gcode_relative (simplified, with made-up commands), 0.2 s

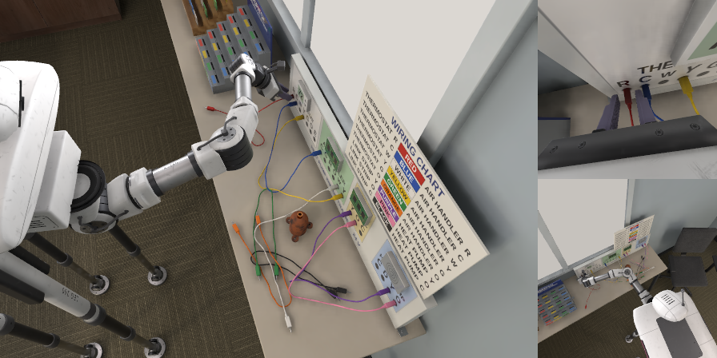R 787 473 885, 67 13 -73, 20 -98 0, 28. Base. Camera 609 -462 1850, 6 52 -85, 99 -12 0

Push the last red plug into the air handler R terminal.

G91 G1 X-15.5 Y-1.6 Z13.7 A0.0 B0.1 C2.7 S31.9
